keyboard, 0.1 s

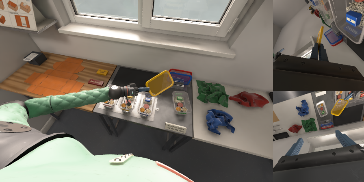R 403 114 489, 0 100 0, -97 0 26, 110. L 70 595 460, 98 6 19, -18 65 73, 6. Head 15 53. Camera 1573, 0 80 60, 100 0 0

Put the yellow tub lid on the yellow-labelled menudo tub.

L> a12 s6 k3 q2 l1 x2
